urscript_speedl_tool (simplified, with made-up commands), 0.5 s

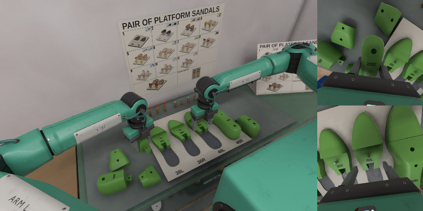R 160 552 521, -1 100 1, 92 0 38, 77. L -109 526 409, 0 100 0, 74 0 67, 48. Base. Camera 614, -5 62 78, 100 8 0

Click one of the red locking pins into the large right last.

right: speedl(in_tool([0.195, -0.077, -0.075, -0.01, 0.00, 1.23]), a=5)
right: rq_move(184)
left: speedl(in_tool([-0.064, 0.105, -0.016, 0.01, 0.00, -1.71]), a=5)
left: rq_move(166)
set_base([0.000, 0.000, 0.000])
